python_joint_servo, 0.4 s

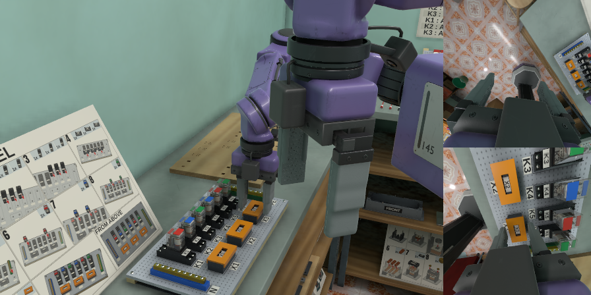R joints 105 58 69 121 -59 -94 40, 426 -201 52, 0 0 -100, 76 -65 0, 45. L joints 155 16 19 74 11 -105 46, 542 248 331, 0 0 -100, 0 -100 0, 94. Torso joints 723. Camera 743 604 549, -26 -88 -39, -96 29 1
right.servo_j([1.830, 1.009, 1.207, 2.115, -1.030, -1.646, 0.703])
right.gripper.move(0.045)
left.servo_j([2.712, 0.278, 0.340, 1.296, 0.189, -1.825, 0.811])
left.gripper.move(0.094)
torso.move(0.723)

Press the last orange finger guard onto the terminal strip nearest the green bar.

right.servo_j([1.878, 1.011, 1.213, 2.120, -0.969, -1.686, 0.716])
left.servo_j([2.714, 0.280, 0.339, 1.300, 0.188, -1.823, 0.810])
